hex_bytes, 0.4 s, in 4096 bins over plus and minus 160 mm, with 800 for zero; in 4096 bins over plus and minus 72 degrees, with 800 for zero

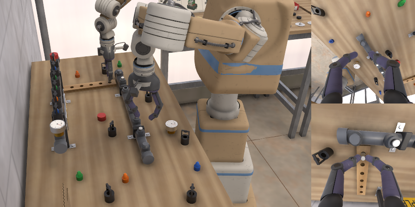R -189 795 1383, 0 100 0, 27 0 -96, 9, tips 0 -13 146, 0 13 147. L -29 661 918, 0 100 0, -96 0 28, 27, tips 0 22 146, 0 -21 147. Base. Camera 840, 0 56 83, 100 -1 0

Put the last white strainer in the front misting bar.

8B5A0A5338017F95EFFFF80083E7E88007B37D47FB7FD7FE800800800C90800800800800800800800800800
